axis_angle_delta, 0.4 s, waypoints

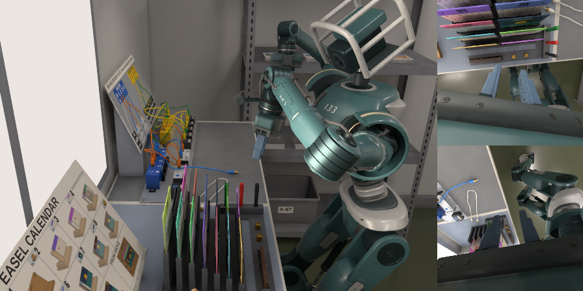R 188 -328 351, 3 28 -96, -100 3 -2, 32. L 333 167 317, 17 -6 -98, -34 -94 0, 32. Base. Camera 472 1217 807, -3 -91 -41, -100 2 2

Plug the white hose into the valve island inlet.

right position: 10.3 8.0 -6.5; rotation: 0.79 -0.17 -0.59 8.0
left position: 0.0 0.0 0.0
base: 0.0 0.0 0.0
